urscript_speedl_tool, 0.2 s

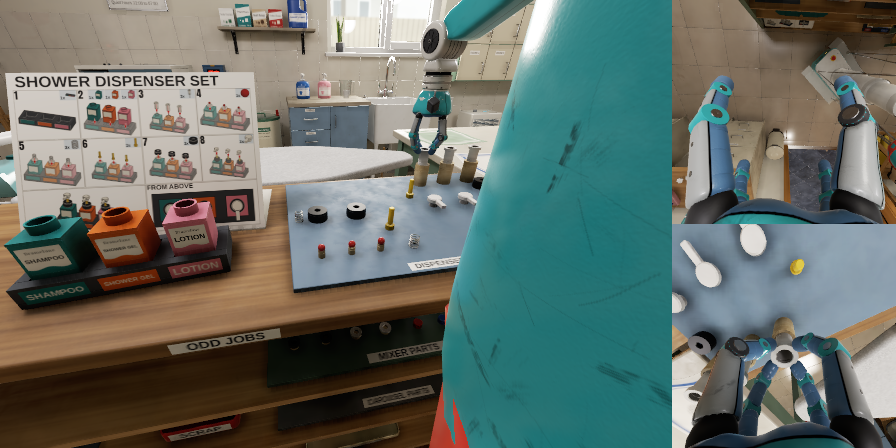R 218 175 651, 0 100 0, -45 0 89, 26, tips 0 -20 123, 21 0 123, 0 19 123, -18 0 123. L -456 -44 -141, 0 100 0, 53 0 85, 126, tips 0 73 123, 73 0 123, 0 -73 123, -73 0 123. Base. Head -58 31. Camera 279, 0 52 86, 100 0 0

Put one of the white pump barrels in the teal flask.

speedl(in_tool([-0.003, 0.001, -0.070, 0.00, 0.00, 0.00]), a=5) # right
rq_move(234) # right
set_thumb([0.000, 0.016, -0.005]) # right
set_index([-0.021, 0.000, -0.006]) # right
set_middle([0.000, -0.010, -0.006]) # right
set_ring([0.016, 0.000, -0.007]) # right
speedl(in_tool([0.000, 0.000, 0.000, 0.00, 0.00, 0.00]), a=5) # left
rq_move(0) # left
set_thumb([0.000, 0.000, 0.000]) # left
set_index([0.000, 0.000, 0.000]) # left
set_middle([0.000, 0.000, 0.000]) # left
set_ring([0.000, 0.000, 0.000]) # left
set_base([0.000, 0.000, 0.00])
set_head([0.00, 0.00])
